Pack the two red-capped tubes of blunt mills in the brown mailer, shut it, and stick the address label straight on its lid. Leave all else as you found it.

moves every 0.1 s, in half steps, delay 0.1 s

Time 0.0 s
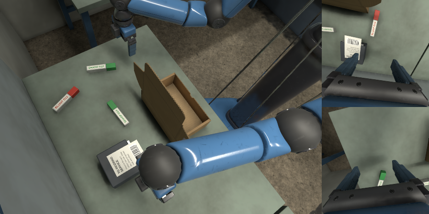C567 R479687394500600500555500417094e559636392 L508659260500600500555500417094e584611283

hold
E510494
E535480
E563463
E580453
E575456
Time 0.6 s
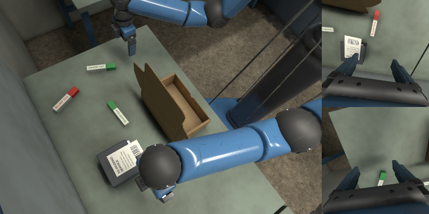C567 R479687394500600500555500417094e559636392 L508659260500600500555500417094e584611283

E550471
hold
hold
hold
hold
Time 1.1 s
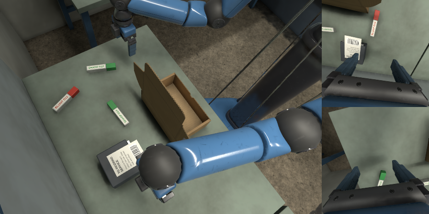C567 R479687394500600500555500417094e559636392 L508659260500600500555500417094e584611283

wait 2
R486492486498496503461 L507502507501504503461
R468484469494494506500 L514502514503510507500
R453478452492490509500 L517504518503512507500
R440472441490488512500 L517504518503512507500
R435468435488486511500 L520504520503514507500
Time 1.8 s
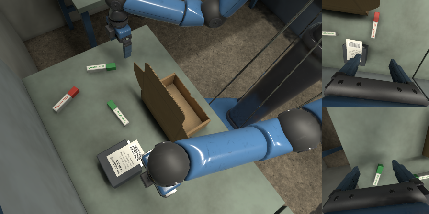C567 R472684387496600496559499419094e554634391 L510659263496600501550503414076e588616284

R433468434487484513500 L522504524504514508500
R433468434487484513500 L522506524504514508500
R433468434487486513500 L522506524504516508500
R433466434487486513500 L522504524503516509500
R433466434487486513500 L522504524503516509500
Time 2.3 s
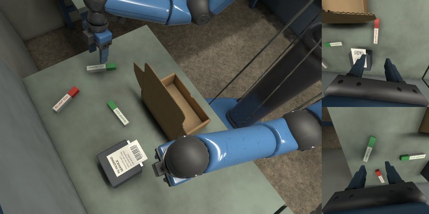C567 R454676369486598483570498429055e541627387 L516661269489599506537510408055e597623287

R433466434488486514500 L524504525504516508500
R435466435488486514500 L522504524504514508500
R438468438487486513500 L518504519504512508500
R442470443488488511500 L514504514504510505500
R457478457492490509500 L513502513502510504500
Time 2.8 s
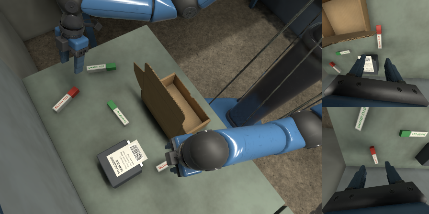C567 R435667351478593469580499440055e527616381 L522662276482598511523515404055e606630289

R471484471496494507500 L513502513502508504500
R486492486498498503500 L508500510502504504500
L502500504
hold
hold
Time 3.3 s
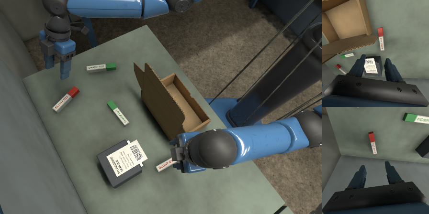C567 R428663343476590464583500444055e521609379 L524663278480597514517518403055e609631290

hold
R500508500e502510501 L500508500e500508500
R502522501e502524501 L500522500e500522500
R502536501e502536501 L501536498e500534500
R500546500e500540500 L500546500e502540501
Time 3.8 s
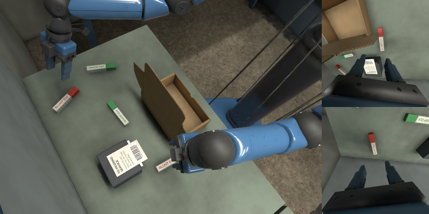C567 R428666343475590464583500444055e521612379 L524665278480597514517518403055e609634290

R500548500e500540500 L500548500e502542501
R500544500e500540500 L500544500e502540501
R500540500e500540500 L502540501e500540500
R500538500e500540500 L502538501e500540500
R502538501e500540500 L500538500e500540500
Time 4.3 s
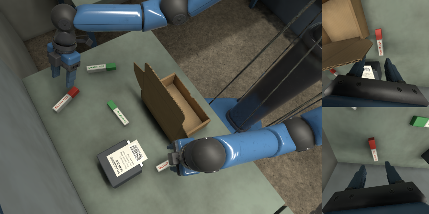C567 R428678344475590464583500444055e521623379 L524678278480597514517518403055e610645291

R502536501e502540501 L500536500e500538500
R500538500e500540500 L500536500e500538500
R500534500e500540500 L500534500e498540499
R501524498e500540500 L500524500e496536499
hold
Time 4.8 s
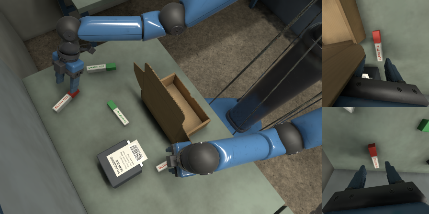C567 R428689344475590464583500444055e521634379 L524689278480597514517518403055e609656290

R500500500 L502500501
hold
hold
hold
R498518499 L490518493498500499500
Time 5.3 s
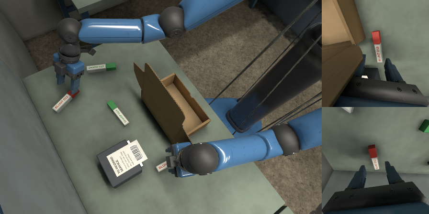C567 R428690343475590464583500444055e521637379 L524690278480597514517518403055e609659290

R497534498 L482534488
R497542498 L485536490
R496542499497500501500 L491534492
R497536501 L498534496
R500530500 L500532500
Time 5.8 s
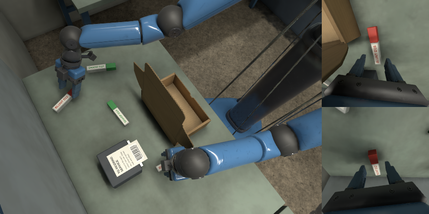C567 R427699343475590463583500444055e520635379 L521698276481597514517517403055e608658290

R502524501 L502532501
R502520501 L502528501
R500512500 L500516500
R500504500 L500504500
hold
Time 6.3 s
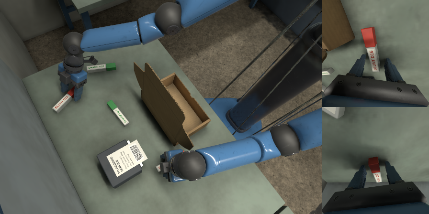C567 R427705343475590463583500444055e518632379 L521705276480597514517517403055e609658290

R502500501500500500460 L500500500500500500460
R500500500500500500460 L500498500500500500460
R500500500500500500460 L500498500500500500460
R500498500502500501460
R502498501500500500465 L500500500500500500460
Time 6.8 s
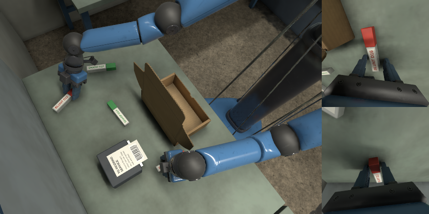C567 R427706343475590463583500444028e518632379 L521705276480597514517517403040e609658290

L502500501500500500466
R500500500500500500500
hold
hold
hold
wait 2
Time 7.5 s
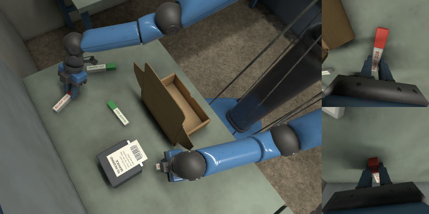C567 R427706343475590463583500444023e518632378 L521705276480597514517517403022e609658290

R500492500 L500482500
R500484500 L501462498
R500480500 L506448487
R500480500 L520446477
R500476500 L547464469
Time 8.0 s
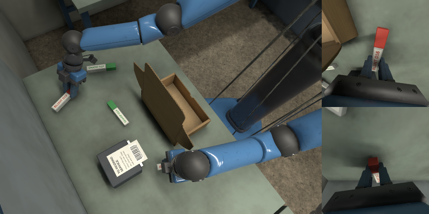C567 R427703343475590463583500444023e519634379 L522696274480597514517517403022e608658289

R503472499 L573486466
R503472499 L588496476
R503474499 L592496491
R502478501 L590496502
R499484502 L580498505
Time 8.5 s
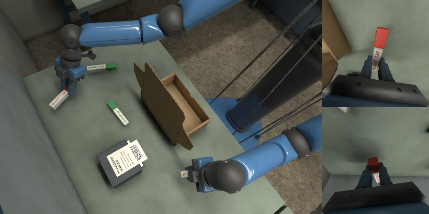C567 R427696343475590463583500444023e520635379 L544693268480597514517517403022e622664290

R499488502 L563498503
R498488499 L542498502
R500492500 L519500500
L504500501
hold
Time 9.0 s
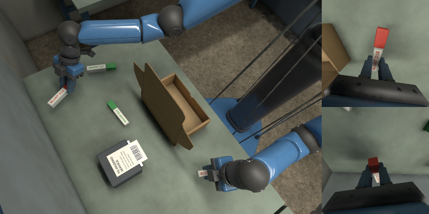C567 R427693343475590463583500444023e520636379 L556693269480597514517517403022e633667294

hold
R500498500
R501490498e500492500 L502490501e500492500
R501476498e500480500 L503478499e500480500
R502462501e500466500 L501464498e500466500
R502452501e500460500 L500452500e498458499
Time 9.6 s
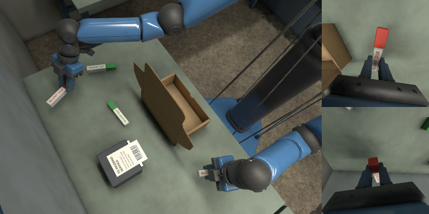C567 R427690343475590463583500444023e520634379 L556689269480597514517517403022e633665294

R502448501e500458500 L502446501e497458498
R502452501e500460500 L502452501e498460499
R500458500e500460500 L500458500e500460500
R500462500e500460500 L500462500e502460501
R500460500e500460500 L500460500e502460501
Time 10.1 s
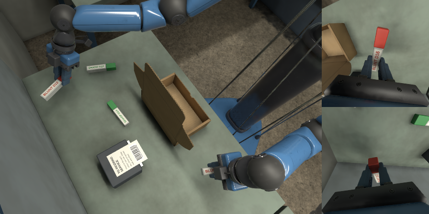C567 R427677343475590463583500444023e520622379 L556676269480597514517517403022e633653293

R500458500e500460500 L500460500e500460500
R502458501e500460500 L502458501e500460500
R502460501e500460500 L502458501e502460501
R500468500e500458500 L500468500e503460502
R500480500e498470499 L500482500e505472503
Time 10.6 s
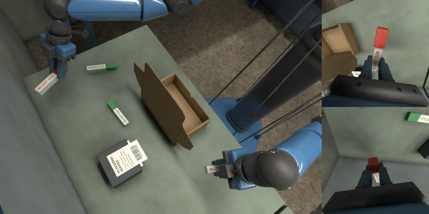C567 R427666343475590463583500444023e520611379 L556665269480597514517517403022e633642294

hold
hold
hold
hold
hold
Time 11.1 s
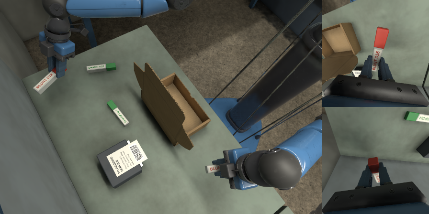C567 R427665343475590463583500444023e520607379 L556664269480597514517517403022e633638294

B498499499
B492494498
B484488496
B475482493
B469477491
B464473490
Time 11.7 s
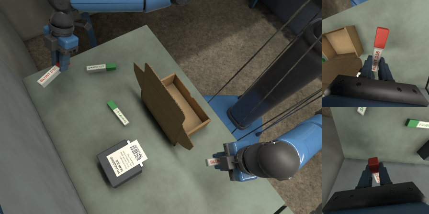C567 R429665352475590464582500443023e523607388 L557665276481597515515518403022e635638301

B462472490
B461473490
B464474490
B468476491
B473480492
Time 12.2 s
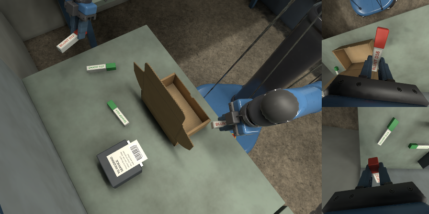C567 R439664386473590464580500439023e534607417 L564664306481597514512517402022e642638326

B479486494
B488491496
hold
hold
hold
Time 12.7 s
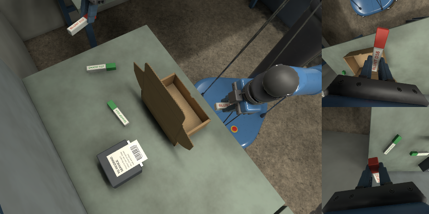C567 R444664402472589465578500438023e539607430 L567663319481597514510517402022e646638337

hold
hold
hold
R528500500500502500500 L491502504498496499500 B500500500
R553506488 L476510498497492498500
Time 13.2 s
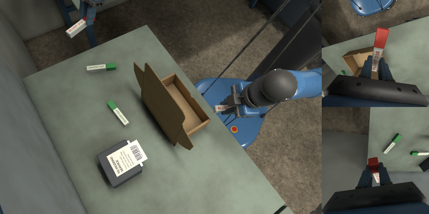C567 R443664400473590465578500438023e539607429 L566664317481597515510517402022e645638336

R576514476501504498500 L467516493496488500500
R590514470501506498500 L463518493496486500500
R601514472501506498500 L458518497494484499500
R604514474501506498500 L454518500492482498500
R604516471501506498500 L452520500492482498500
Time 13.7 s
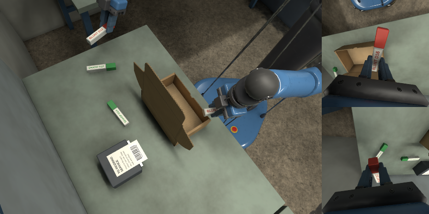C567 R465668394472590468575500434023e559625428 L557669316481598509522513403022e640637335

R601518467501508498500 L451522498492482498500
R598518461501508498500 L449524497492482498500
R596516456501506498500 L449524497493482501500
R594516452501506498500 L452524496493482501500
R591516448501506498500 L456524496494484499500
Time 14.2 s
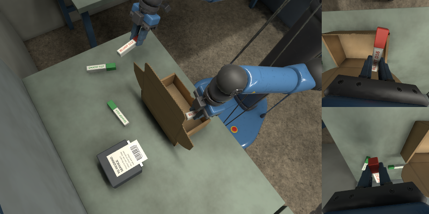C567 R493672385470591471570500429023e584636428 L543676316483599498539505408022e629634335

R584516440499506497500 L465526496494486499500
R578518431499508497500 L473532499496490500500
R571518423501508498500 L484536500498494499500
R562516415501506498500 L494540499
R551516409501506498500 L498542499
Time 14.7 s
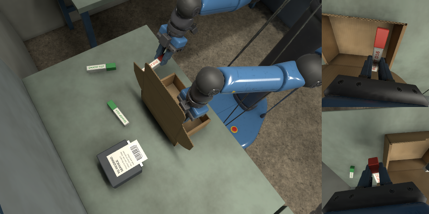C567 R515677367470592474565500424023e596639428 L534685315485598491549500413022e621630335

R543518412501506498500 L500540500
R531534433501504498500 L500538500
R519556458 L500536500
R508570482498502499500 L502528501
R502572497 L502522501
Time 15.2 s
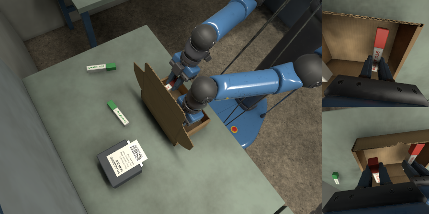C567 R526687346470593477561501421023e595637421 L533696315485598492549500413022e620629335

R499562502 L502518501
R499548502 L500514500
R499536502 L500514500
R501526503500500500517 L500514500500498500519
R502512501
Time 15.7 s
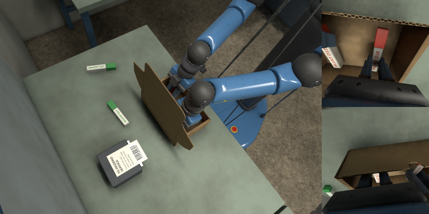C567 R526703346470593477561500421023e594637420 L533702315485598491549500413022e619629335

hold
hold
R500502500 L500500500
hold
hold
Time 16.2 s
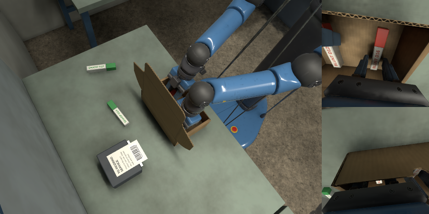C567 R526705346470593477561500421040e594637420 L533703315485598491550500413041e619629335

hold
R500476500 L502476501
R500450500 L500450500
R502432501 L500432500
R501424503500498500490 L502424501500502500489
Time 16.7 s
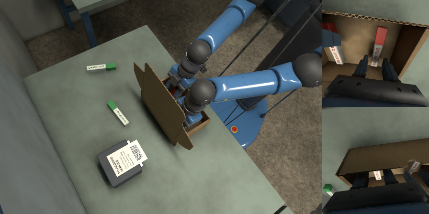C567 R526699346470593477561500421040e595637420 L533698315485598491550500413041e620629335

R495422502500490500500 L505422498499508502500
R489428503500484500500 L507428492499516502500
R483440506500476500500 L510442487501526503500
R477454508502468501500 L511456485501532503500
R475462507502466501500 L513462485502534505500
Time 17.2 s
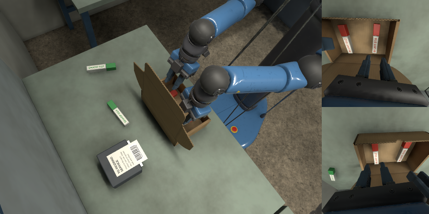C567 R524679347473592473570500429030e593637420 L535678313482598493539501408030e623631334

R477462508500466500500 L512462484502534505500
R477460508500464500500 L512462484500534504500
R477460508500464500500 L512462484500534504500
R477462508500466500500 L512464484503534504500
R477462508500466500500 L510464483503534504500
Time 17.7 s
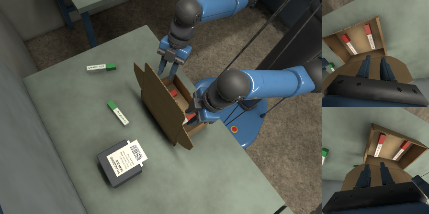C567 R517668349483592466590500457030e586635418 L538667309476597501506503400030e625632331

R476462510500466500500 L508464482500534504500
R476466510500466500500 L508466482500534504500
R477468508500466500500 L506468481502534505500
R475468507502466501500 L505472480502532505500
R473470508502466501500 L503474479502532505500
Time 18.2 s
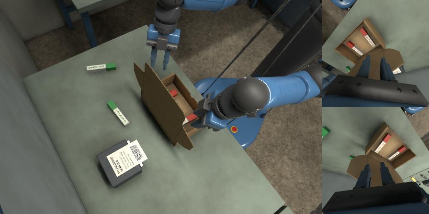C567 R511658351495592462599500489030e576631415 L540658303473596511473503404030e624630327

R474474506500466500500 L502476476500534504500
R471478507500466500500 L499480474500534504500
R469482506500466500500 L497482473502534505500
R468486505500466500500 L493486471502534505500
R469490503500466500500 L490492469500534504500
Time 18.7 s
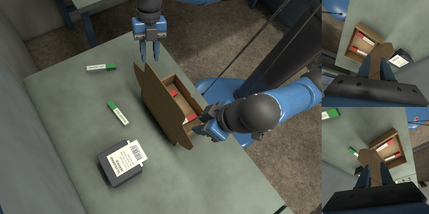C567 R502652353508592463598501522030e564624412 L540651297474594521443502418030e620627320

R467494502500466500500 L491494467500534504500
R466496504502466501500 L491496467503532504500
R471496502502472501500 L490498474503526504500
R479498500500482500500 L492498482500520504500
R490498501499490502500 L496498491499510502500
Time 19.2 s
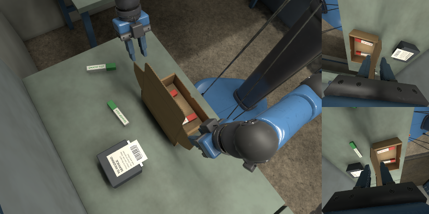C567 R493650354519593468586500552030e552614408 L537650288478593530421500439030e614620312

hold
hold
L502498501
R500500500
hold
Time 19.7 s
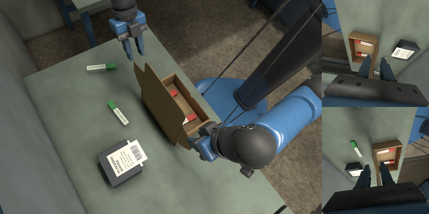C567 R492650354520593468583501555030e550612407 L537650287478593530418500443030e613619311

R501512494500500500488 L497510501500502500488
R503530486 L491530504500504500500
R505540482501500498486 L487540507500504500486
R505538482 L489538508
R506532485 L492534507500502500500
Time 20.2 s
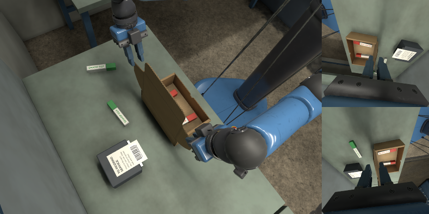C567 R493656351521593469583500555017e551612406 L535655288479593531417500445016e613619312

R506528490 L493530508
R506520494 L496520507
R504508497
R500502500
hold
